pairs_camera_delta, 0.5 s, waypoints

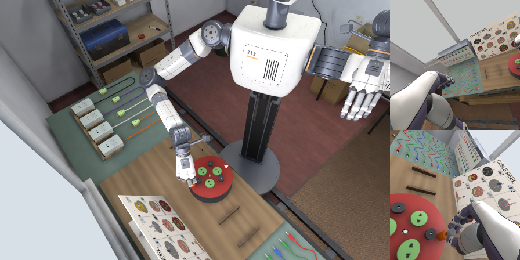R -15 212 1117, 7 58 81, 16 80 -59, 10, tips 15 32 124, 24 58 126, 7 56 125, -10 43 56, -22 42 51. L 462 -87 775, 7 58 81, 46 -74 49, 96, tips 15 12 123, 21 -106 124, 4 -106 125, -13 -107 122, -28 -104 102. Base. Camera 1177, -7 -58 -81

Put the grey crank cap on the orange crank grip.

R: position x=+1 y=+3 z=+5 grip=-10 thumb thumb_x=+1 thumb_y=+10 thumb_z=-3 index index_x=-1 index_y=-6 index_z=-2 middle middle_x=+0 middle_y=-4 middle_z=-1 ring ring_x=+0 ring_y=+0 ring_z=+0 little little_x=+1 little_y=-1 little_z=+1 | L: position x=+1 y=+0 z=+0 | base forward=+0 left=+0 turn_left=+0.0
